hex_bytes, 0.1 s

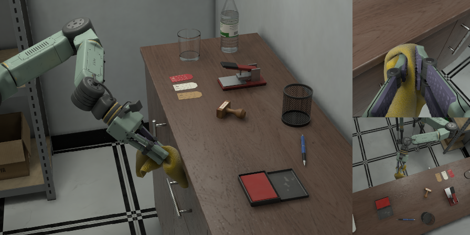R -72 886 1256, 76 56 -33, -40 0 -92, 11. Camera 1726, -2 53 85, 100 4 0

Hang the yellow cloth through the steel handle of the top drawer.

7DD7F682D80482980EF21
